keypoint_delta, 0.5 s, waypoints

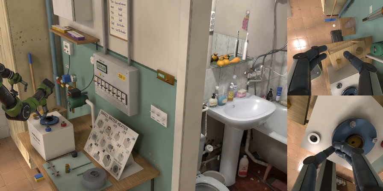R -663 969 1865, 0 100 -1, 97 -1 -25, 0, tips 0 -8 144, 12 2 144, -12 8 146. L -867 886 2089, 11 94 33, 91 -22 35, 42, tips 0 30 146, 12 -28 146, -12 -29 147. Base. Camera 1207, 0 40 92, 100 -1 0

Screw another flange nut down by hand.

R502502500516499517483500487t500515493i500493497m500488494 L501500500503499501494501499t500500499i500500500m500500500 B500500500
